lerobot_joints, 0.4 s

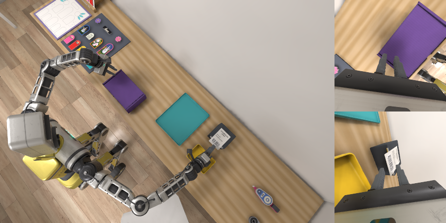R joints 96 87 -103 69 -59 18 -121, 543 -652 92, 91 -13 -39, 39 -6 92, 32. L joints 91 31 -65 87 -95 91 -19, 537 98 155, 29 -30 -91, -93 -31 -19, 20. Torso joints 236. Base. Camera 343 -481 1130, 20 16 -97, 62 -78 0
{"right_j1.pos": 95.7, "right_j2.pos": 86.5, "right_j3.pos": -103.4, "right_j4.pos": 69.0, "right_j5.pos": -58.8, "right_j6.pos": 18.4, "right_j7.pos": -120.6, "right_grip.pos": 29, "left_j1.pos": 90.9, "left_j2.pos": 31.4, "left_j3.pos": -65.1, "left_j4.pos": 86.7, "left_j5.pos": -94.5, "left_j6.pos": 91.3, "left_j7.pos": -19.1, "left_grip.pos": 18, "t1.pos": 236.2, "forward.pos": 0.0, "left.pos": 0.0, "turn_left.pos": 0.0}

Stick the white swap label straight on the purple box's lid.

{"right_j1.pos": 93.5, "right_j2.pos": 80.3, "right_j3.pos": -105.2, "right_j4.pos": 61.0, "right_j5.pos": -44.7, "right_j6.pos": 16.8, "right_j7.pos": -132.3, "right_grip.pos": 17, "left_j1.pos": 90.7, "left_j2.pos": 31.5, "left_j3.pos": -65.2, "left_j4.pos": 86.9, "left_j5.pos": -94.6, "left_j6.pos": 91.2, "left_j7.pos": -19.0, "left_grip.pos": 18, "t1.pos": 237.6, "forward.pos": 0.1, "left.pos": 0.0, "turn_left.pos": 0.0}
